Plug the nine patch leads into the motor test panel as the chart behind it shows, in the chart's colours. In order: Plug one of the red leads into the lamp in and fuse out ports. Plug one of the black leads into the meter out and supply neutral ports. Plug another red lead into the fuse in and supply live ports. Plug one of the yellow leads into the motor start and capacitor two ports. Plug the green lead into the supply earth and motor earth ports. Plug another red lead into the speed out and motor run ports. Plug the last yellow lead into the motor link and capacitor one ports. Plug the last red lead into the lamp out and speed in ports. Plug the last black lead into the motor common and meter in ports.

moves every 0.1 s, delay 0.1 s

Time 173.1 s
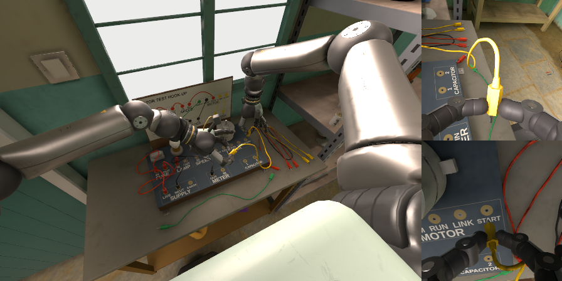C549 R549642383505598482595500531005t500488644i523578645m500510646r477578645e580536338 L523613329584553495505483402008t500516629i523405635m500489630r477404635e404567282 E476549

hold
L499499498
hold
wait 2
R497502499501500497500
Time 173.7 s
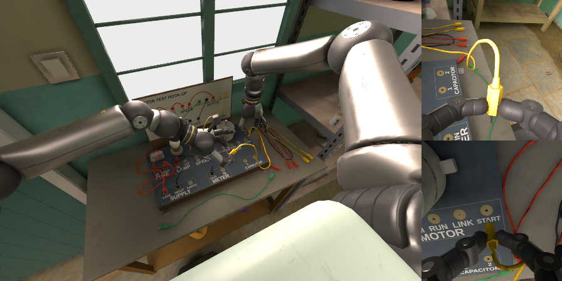C549 R549642383505598482595500531005t500488644i523578645m500510646r477578645e580536337 L523613329584553495505483402008t500516629i523405635m500489630r477404635e404567282 E476549

R495505500501500494500
R494506500501500492500 L499499499
R494505500502500492500
R496503500
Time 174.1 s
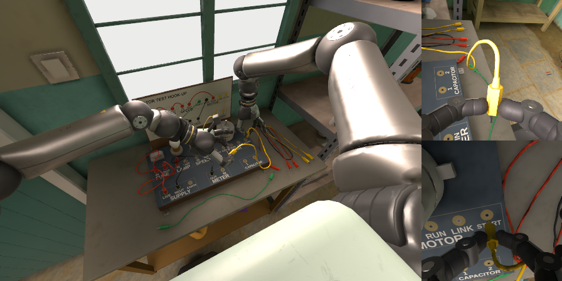C549 R547644383514598483595492530005t500488644i523578645m500510646r477578645e575537339 L523613329584553495505483402008t500516629i523405635m500489630r477404635e404567281 E476549

hold
hold
hold
hold
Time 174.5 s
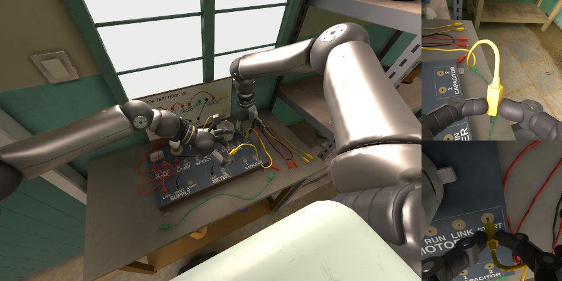C549 R547645383516597484595489530005t500488644i523578645m500510646r477578645e572538340 L523613329584554495505483402008t500516629i523405635m500489630r477404635e404567282 E476549

hold
R499498498
R498498497
hold
hold
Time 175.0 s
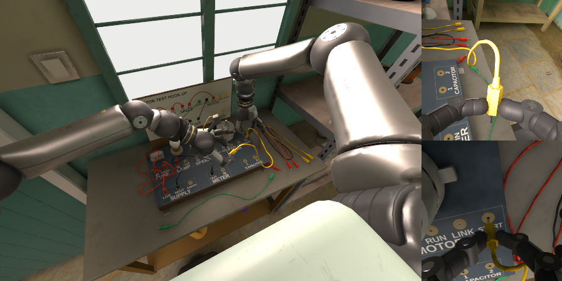C549 R547645383516597484595489530005t500488644i523578645m500510646r477578645e572537340 L523613329584553495505483402008t500516629i523405635m500489630r477404635e404567282 E476549

hold
R501500499
R501502499
R501503499
R500503499
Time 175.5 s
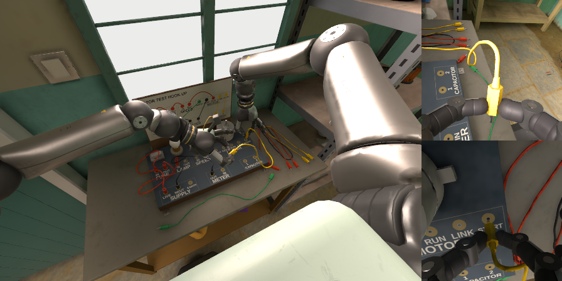C549 R547646383516597484595489530005t500488644i523578645m500510646r477578645e572538340 L523613329584553495505483402008t500516629i523405635m500489630r477404635e404567282 E476549

R500504499
R500505498
R500506498
R500507498
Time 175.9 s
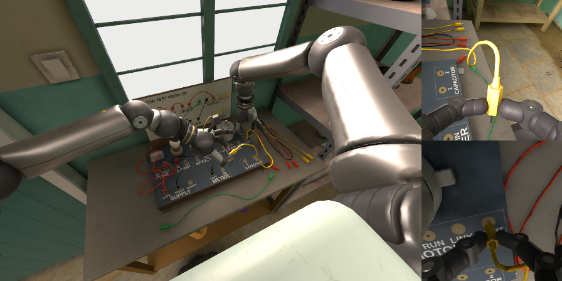C549 R547648384516597484595489530005t500488644i523578645m500510646r477578645e572539340 L523613329584553495505483402008t500516629i523405635m500489630r477404635e404567282 E476549

R500509498e496514503
R500509499e499513502
R501511498e497511502
R501512497e496510502
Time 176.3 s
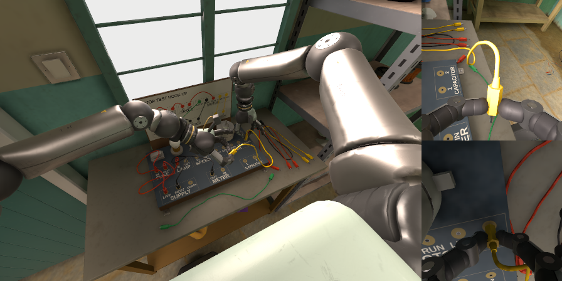C549 R547650384516598485595489530005t500488644i523578645m500511646r477578645e572542341 L523613330584553495505483402008t500516629i523405635m500489630r477404635e404568282 E476549

R501512497
hold
hold
R501513497
R501514497 Lt500496498i500499500m500505499
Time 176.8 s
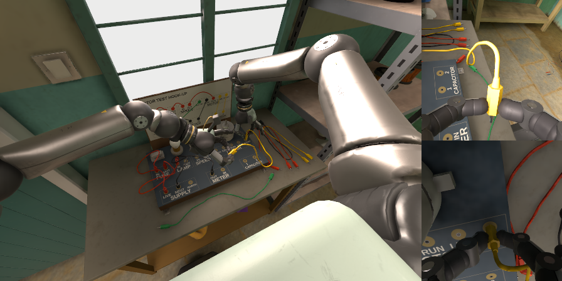C549 R547650385516598485595489530004t500489643i523578645m500511646r477578645e572543342 L523613330584553495505483402008t500516629i523405635m500489630r477404635e405568283 E476549

R501515497
R502516497
R502516497 Lt500496498i500498498m500505497
hold
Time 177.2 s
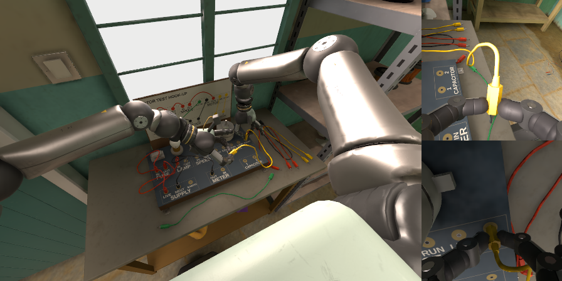C549 R547650385516598485595489530004t500490642i523578645m500512646r477578645e571543342 L523613330584553495505483402008t500515629i523403634m500489632r477404635e405568283 E476549

hold
R501508498
R500502499t500519491m500466482
R500502499t500507497m500487495
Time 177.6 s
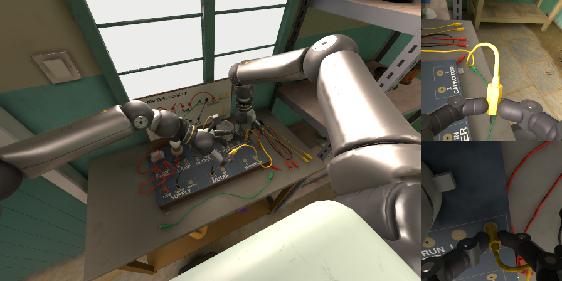C549 R547650385517597485595489530004t500490643i523578645m500512646r477578645e571543342 L523613330584553495505483402008t500515629i523405635m500489631r477404635e405568283 E476549

Rt500500499m500500501
Rt500500499m500501500
hold
R500501498t500499500m500500499
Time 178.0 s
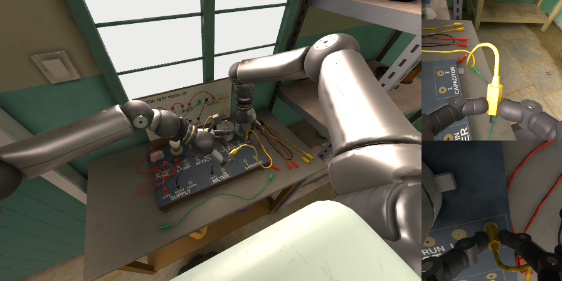C549 R547650384516597484595489530008t500488643i523578645m500514647r477578645e571542341 L523613330584554495505483402008t500515629i523405636m500489631r477404635e404567282 E476549

Rt500497500m500501499
Rt500495500m500503499
hold
Ri500505498m500503500r500505498
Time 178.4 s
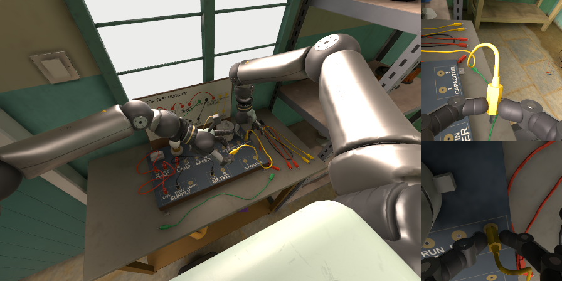C549 R547651384516597484595489530013t500485642i523578645m500516646r477578645e572543341 L523613329584554495505483402008t500515629i523405636m500489631r477404635e404567282 E476549

R500498498t500497502i500514492r500514492
R502490498t500497502i500517491m500501501r500517491 Lm500506497
R503483497t500497502i500516490r500516490
R502487497t500498501i500511492r500512491
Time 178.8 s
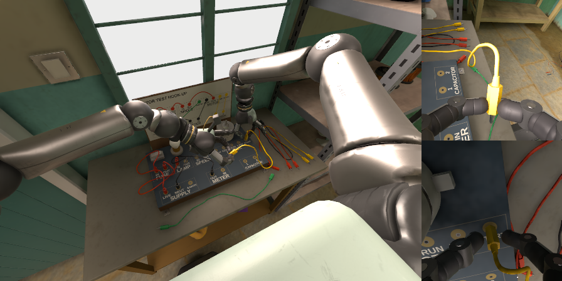C549 R547649384516597484595489530019t500482644i523590639m500518646r477589639e573542340 L523613329584553495505483402008t500515629i523405636m500489631r477404635e404567281 E476549

R501495498r500505495
Ri500504496r500504497
Rt500501500i500505496m500498500r500505495
Rt500504500m500495500
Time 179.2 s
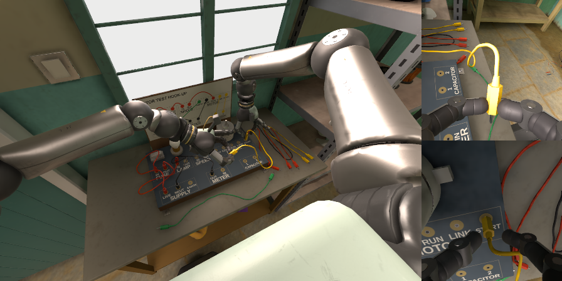C549 R548646383516597484595489530020t500480645i523598633m500519647r477597634e574540340 L523613329584553495505483402007t500515629i523405636m500490631r477404635e404567282 E476549

Rm500495500
Rt500504501m500495500
Rt500504501m500495500
Rt500505500m500495500
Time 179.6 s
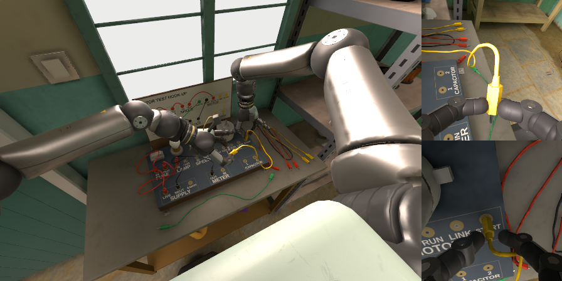C549 R548646383516597484595489530012t500484645i523601631m500514647r477598633e574540340 L523613329584553495505483402007t500515629i523405636m500490631r477404635e404568282 E476549

Rt500499500m500495500
Rm500494500
Rt500502499m500498499
Rt500508498i500500499m500492496r500503497
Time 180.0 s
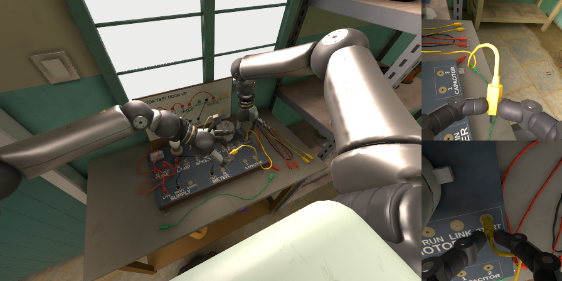C549 R548646383516597484595489530007t500485645i523601631m500509647r477598633e574540340 L523613329584553495505483402007t500515629i523405636m500490631r477404635e404568282 E476549

Ri500499500m500492496r500502498
R499501498i500499501r500502498
R500504498r500502498
R500505498t500506498
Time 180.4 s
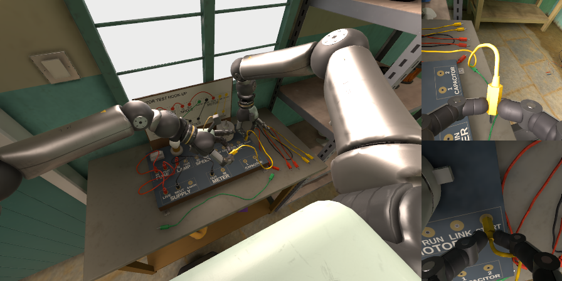C549 R548646383516597484595489530004t500487645i523597634m500509646r477596635e574540340 L523613329584553495505483402007t500515629i523405636m500490631r477404635e404568282 E476549

R500507499i500501499 Lt500497499m500507496
R501509499
R501510498
R501511498i500499501
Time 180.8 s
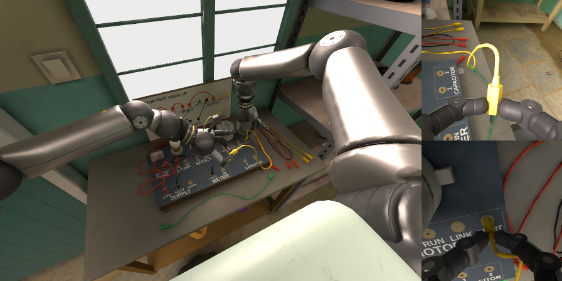C549 R548647384516598485595489530004t500488645i523599633m500510646r477595636e573541341 L523613330584553495505483402007t500515629i523405636m500490631r477404635e405568283 E476549

R501512499
hold
R502512498i500500499r500504497
hold
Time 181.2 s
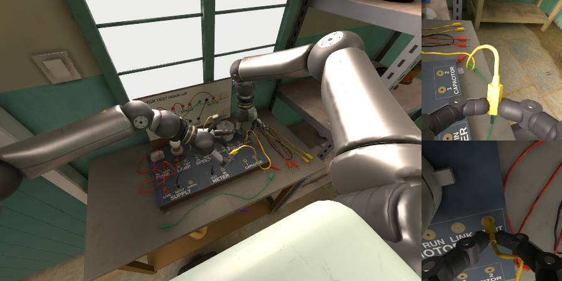C549 R547647385516598485595489530004t500488644i523598633m500510646r477595636e573541342 L523613330584553495505483402007t500515629i523405636m500490631r477404635e405568283 E476549

hold
R502513498
R502514498
R502515499
R502516499
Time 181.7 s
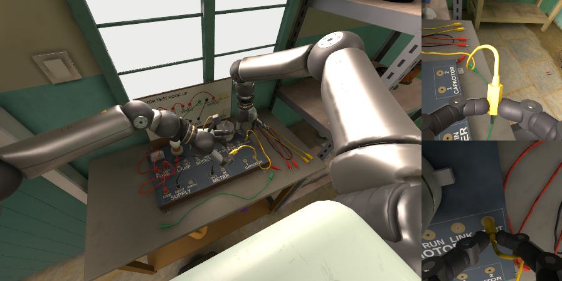C549 R547647385516598485595489530004t500489644i523594636m500511646r477599633e573541342 L523613330584553495505483402007t500515629i523405636m500490631r477404635e405568283 E476549

R502516498
hold
Rt500505499m500487497
hold
R502516499t500507498i500503497m500485496r500499501
R502517499m500484495
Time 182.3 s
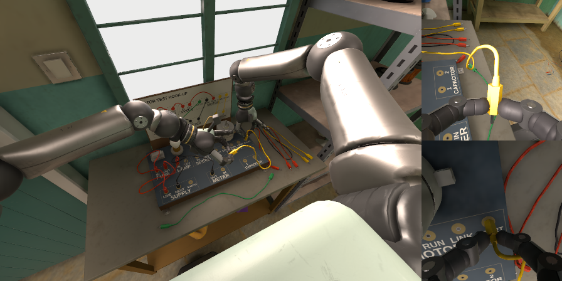C549 R547648385516598485595489530005t500489644i523594636m500512645r477599633e572542342 L523613330584553495505483402007t500515629i523405636m500490631r477404635e405568283 E476549

R503518499t500508497m500482494
R503519499
R503519499t500510497i500503497m500480494r500498501
Rt500510497m500478493
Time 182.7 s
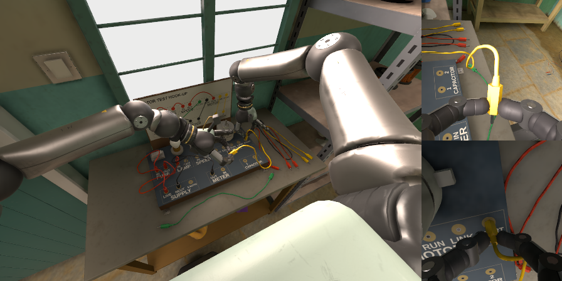C549 R547648385516597485595489530005t500489643i523593637m500512645r477598633e572542342 L523613330584553495505483402007t500515629i523405636m500490631r477404635e405568284 E476549

Rt500511496i500503498m500477492r500499501
Rt500512496m500476491r500495503
Rm500475490
R503517499t500510497i500501499m500480494r500498501
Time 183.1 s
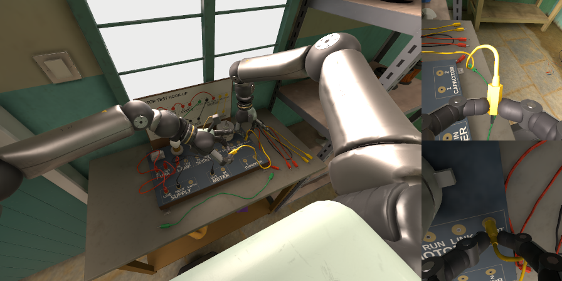C549 R547648385516597485595489530005t500490643i523593637m500512645r477595635e572542343 L523613331584553495505483402007t500515629i523405636m500490631r477404635e405568284 E476549

R503510499t500503499i500499501m500493499r500503498
R503503498t500499500i500498501m500500501
R503502498m500501500r500503498
Ri500499501r500502499
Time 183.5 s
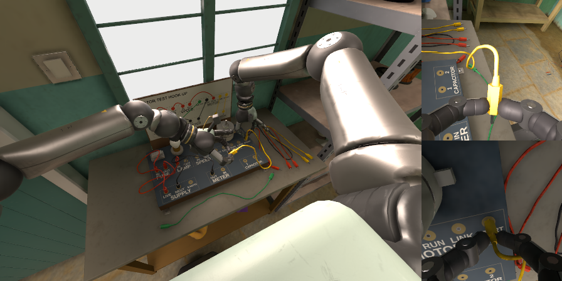C549 R547647384516597485595489530006t500488643i523594637m500512645r477594636e573541341 L523613330584553495505483402007t500515629i523405636m500490631r477404635e405568283 E476549

Rt500500499m500502501
R501500498t500498500m500504501
R501492498t500497500m500504501
R500480497
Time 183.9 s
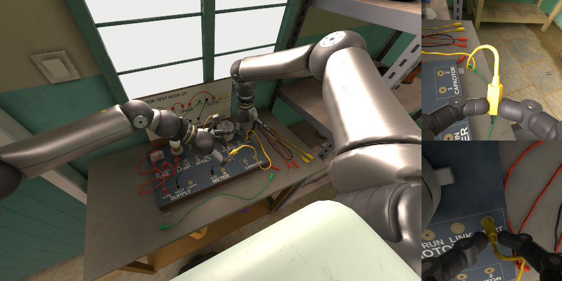C549 R548647383516597484595489530011t500486643i523593637m500515645r477596635e574540340 L523613330584553495505483402007t500515629i523405636m500490631r477404635e404567282 E476549

R498468494m500501500
R497462489t500497501i500505496m500501500r500503497
R495457483498502504500t500496502i500506495m500502501r500504496
R494455477497505509500t500496502i500505496
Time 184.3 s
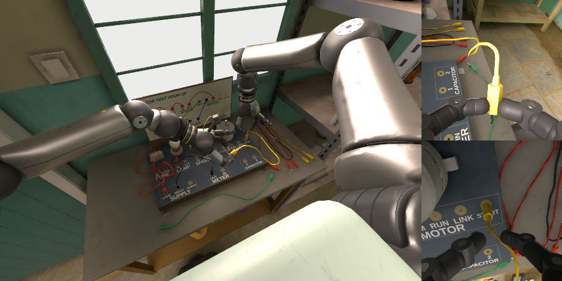C549 R547633380515598484595490530015t500484643i523594636m500517646r477596635e580532337 L523613329584553495505483402007t500515629i523405636m500490631r477404635e404567281 E476549

R493457471496506511500t500497501r500508493e529477483
R492460466496506511500i500504497e530480481
R489464461495506511500t500498500i500504497e533490481
R487468458495506511500i500504496r500503497e534495480
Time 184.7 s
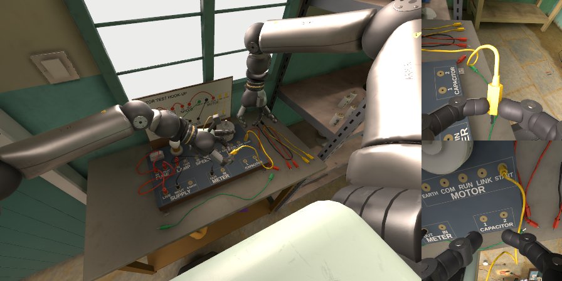C549 R544617370500598480597505523020t500481645i523597634m500518647r477600632e591525330 L523613329584553495505483402007t500515629i523405636m500490631r477404635e404567282 E476549

R487472457495506511500i500504496e532496479
R486474455495506511500e532503479
R486476455495506511500r500503497e532510480
R486478457495506511500
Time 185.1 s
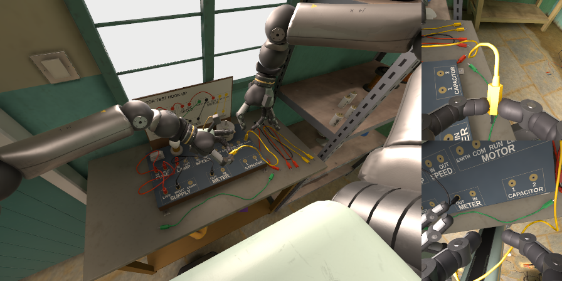C549 R538605352482595475597522513021t500479645i523598633m500518647r477600631e606524321 L523613329584553495505483402007t500515629i523405636m500490631r477404635e404567282 E476549

R487483461494506511500
R488490467494506511500
R488497474494505511500
R489502480494505511500
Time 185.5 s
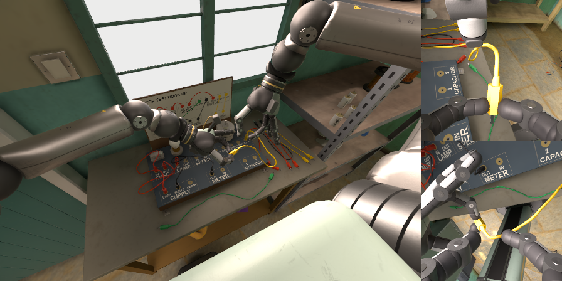C549 R533597336465589470593537502021t500479645i523598633m500518647r477601631e619532313 L522613330584553495505483402007t500515629i523405636m500490631r477404635e404568282 E476549

R494503489496503507500
hold
hold
hold
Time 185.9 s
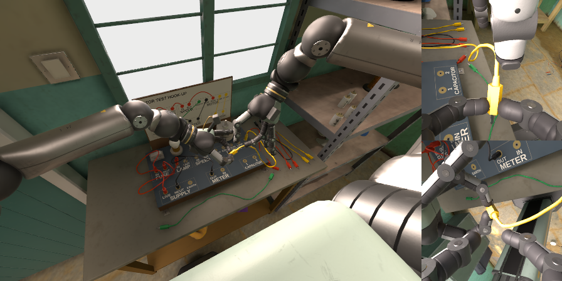C549 R530598331455583467588547496021t500479645i523598633m500518647r477601631e624539309 L522613330584554495505483402007t500515629i523405636m500490631r477404635e404568282 E476549

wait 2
R500500498
hold
R500500499
hold
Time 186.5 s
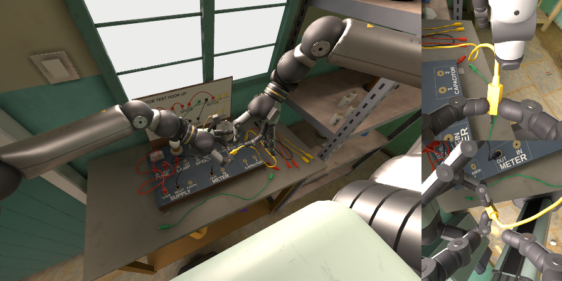C549 R530598331455583467588547496021t500479645i523598633m500518647r477601631e624539309 L522613330584554495505483402007t500515629i523405636m500490631r477404635e404567282 E476549

hold
R500505497499502506500
R501510496498503513500
R503513495498503516500
R501513496498502515500
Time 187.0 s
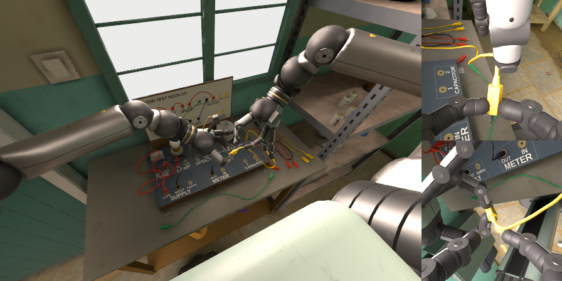C549 R530601331444576467582557493021t500479645i523598633m500519647r477601631e630548302 L522613330584554495505483402007t500515629i523405636m500490631r477404635e404567282 E476549

R494514497498501509500
R488514498 Lt500496498m500505498
R486512499500500501500m500501500
R489509499
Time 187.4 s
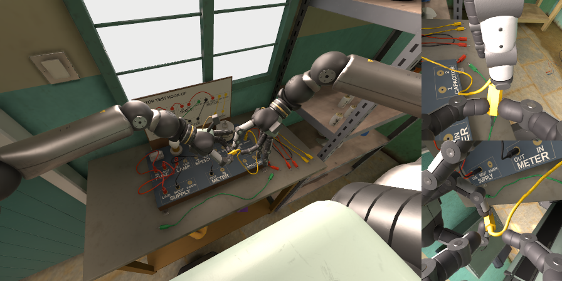C549 R528607330436569466575565490022t500479645i523598633m500519646r477601631e630551301 L522613330584554495505483402007t500515629i523405636m500490631r477404635e403568282 E476549

Lt500495497i500497497m500507496
Rm500498500 Li500497498m500508495r500501501
R498499498 Lt500494497m500509495r500502501
Rt500501500m500499500r500502498 Li500497498m500510494r500502502
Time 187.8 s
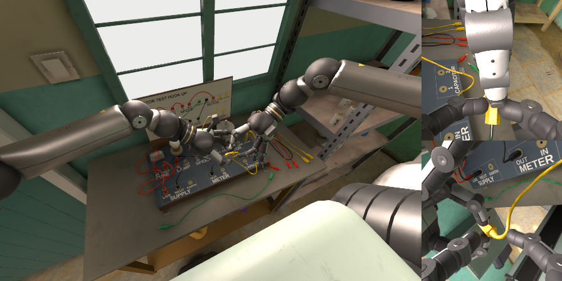C549 R526609330435568466575566490026t500479645i523598633m500523647r477601631e630550302 L522613330584554495505483402008t500515629i523405636m500489631r477405635e404567282 E476549

Rt500504501
Lt500493496m500512493r500502502
Rt500505500m500499500 Lt500492496i500501500m500513493r500501500
Rt500506500 Li500501501m500513492r500499499
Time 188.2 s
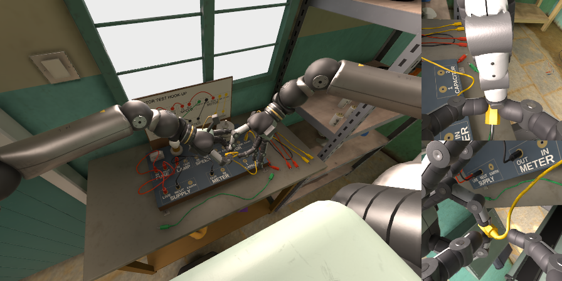C549 R526609330435568466575566490024t500482645i523598633m500524647r477600632e630550302 L522613330584554495505483402008t500515629i523403634m500489631r477407637e404567282 E476549

Rt500506500 Lt500491495i500502502m500514491r500499499
Rt500506500 Li500504503m500515491r500503502
Rt500506500 Lt500490494i500502501
Rt500506500 Li500501501m500516490
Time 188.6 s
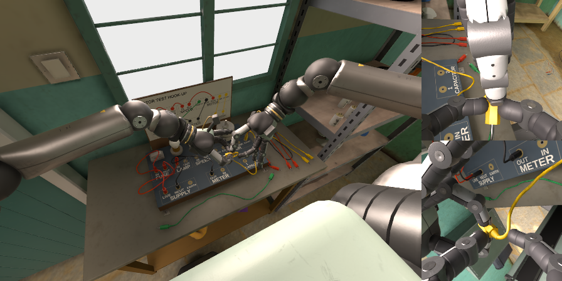C549 R526609330435568466575566490019t500488645i523598633m500524647r477600632e630550302 L522613330584554495505483402008t500515629i523405636m500489631r477407637e404567282 E476549

Rt500506500 Lt500489494i500502501m500517489r500503502
Rt500504498m500493498
Rt500506497i500503497m500488497r500501499 Lt500488493i500502501m500518488r500503502
Ri500502498r500500499 Li500504502m500519487
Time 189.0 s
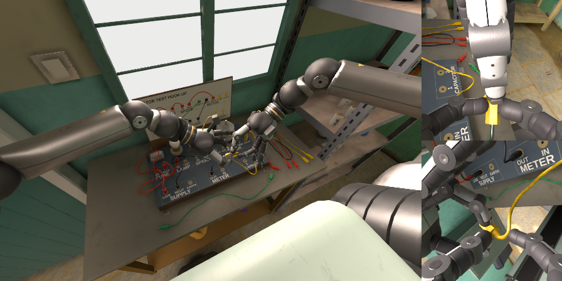C549 R526609330435568466575566490015t500491646i523598633m500525647r477600632e630550302 L522613330584554495505483402008t500515629i523408638m500489631r477411639e404568282 E476549

Rr500499500 Lt500487492i500505503m500520487r500502501
Ri500502498
Li500504502m500521485r500502501
Lt500486491i500504502m500522485r500503501
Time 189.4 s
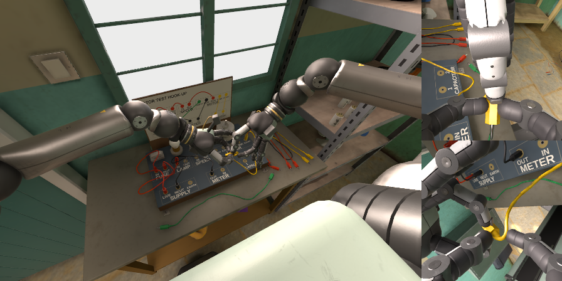C549 R526609330435568466575566490013t500492645i523596635m500523646r477595635e630550302 L522613330584553495505483402008t500515629i523413640m500489631r477413641e404568282 E476549

hold
Ri500504497 Lt500485490i500502501m500523483r500503501
hold
Li500502501m500524482r500502501
Lt500484489i500503502m500525481r500502501
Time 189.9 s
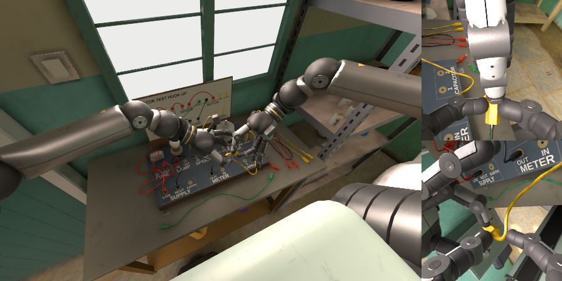C549 R526609330435568466575566490012t500492645i523597634m500522646r477594636e630550302 L522613330584553495505483402008t500515629i523417642m500489631r477417642e404568282 E476549

hold
Lt500483488i500503501m500526480r500503502
hold
hold
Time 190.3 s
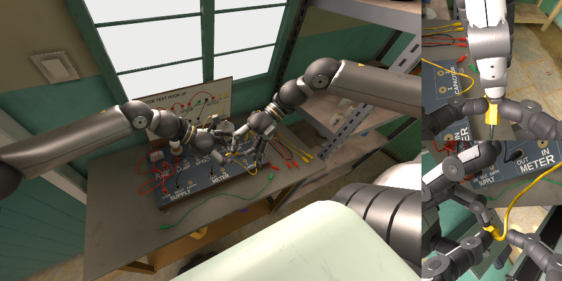C549 R526609330435568466575566490012t500492645i523599633m500522646r477594636e630550302 L522613330584553495505483402008t500515629i523420644m500489631r477419643e404568282 E476549

Li500501501m500527479r500502501
hold
hold
hold
hold
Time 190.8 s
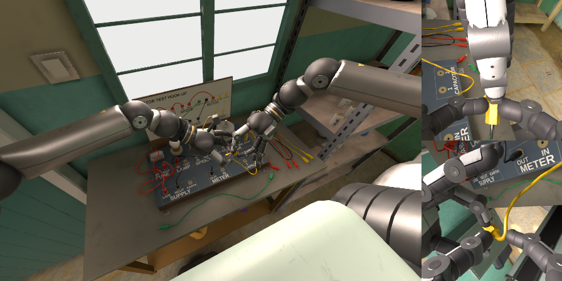C549 R526609330435568466575566490012t500492645i523599633m500522646r477594636e630550302 L522613330584553495505483402007t500515629i523422645m500490631r477422645e404568282 E476549

hold
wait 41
Rr500504497
Rt500503498m500493498r500507494
Rt500494499i500502498m500496499r500507494
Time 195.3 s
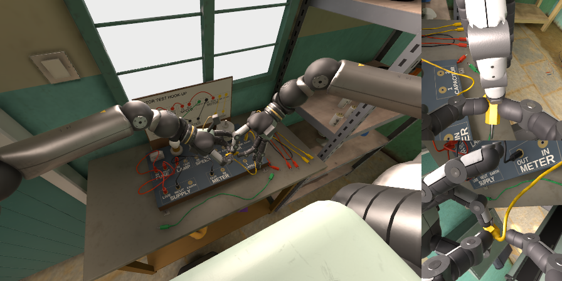C549 R526609330435568466575566490011t500492645i523599633m500522646r477595635e630550302 L522613330584553495505483402007t500515629i523422645m500490631r477422645e404568282 E476549

Rt500486500i500503497m500501500r500504497
Rt500484500i500504496r500504496
Rt500487500i500504496m500502500r500504496
Rt500493500
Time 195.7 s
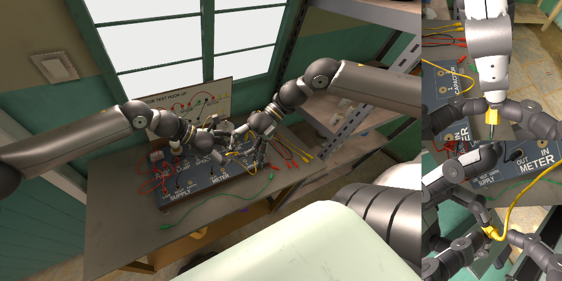C549 R526609330435568466575566490025t500480645i523599633m500523646r477600632e630550302 L522613330584553495505483402007t500515629i523422645m500490631r477422645e404568282 E476549

hold
hold
hold
R506493503t500502500m500499500
R514486508t500504500m500496500
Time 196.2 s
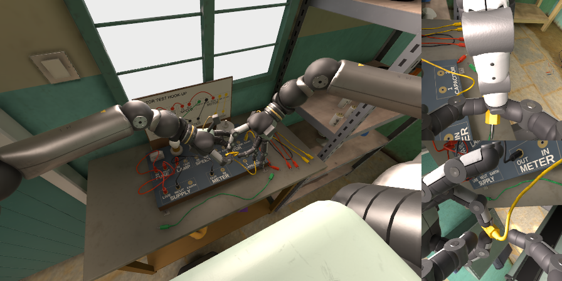C549 R526609330436569466575566490030t500476645i523598633m500524646r477602629e630550302 L522613330584553495505483402007t500515629i523422645m500490631r477422645e404568282 E476549

R520481515
R523481521t500500501m500499500
R524482527t500506499i500503497m500491498r500498502
R525483532t500501500i500504496m500499500r500501500
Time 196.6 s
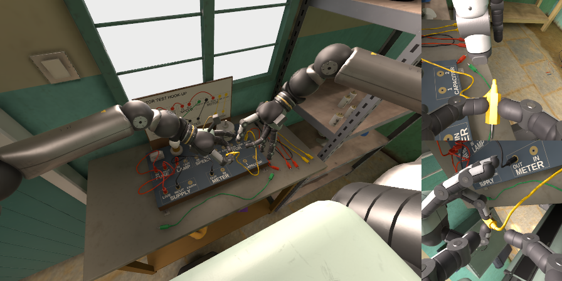C549 R534602337435568467575566490024t500479645i523598633m500521646r477602629e630550302 L522613330584553495505483402007t500515630i523422645m500490631r477422645e404568282 E476549

R523485531500500499500t500503499i500504496m500497499r500500501
R520489527t500499500m500502501r500500499
R515492523
R511495517r500501499
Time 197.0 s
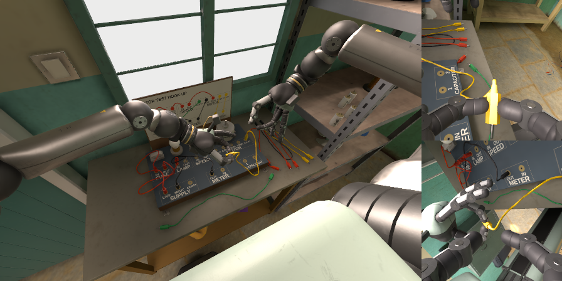C549 R544596350435568466575566490019t500481644i523598633m500518646r477602630e627545306 L522613330584553495505483402007t500515630i523422645m500490631r477422645e404568282 E476549

R506496509
hold
hold
hold
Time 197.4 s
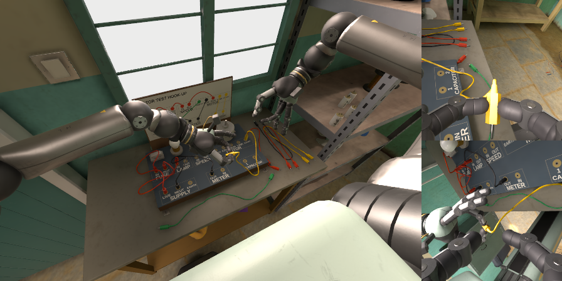C549 R547595355435568466575566490021t500480644i523598633m500519646r477603629e624542309 L522613329584553495505483402007t500515630i523422645m500490631r477422645e404568282 E476549

hold
hold
R498500499 L498499499
R496499499 L497499499 B500500497
R494499500500499500500 L495499499500499500500 B500500495
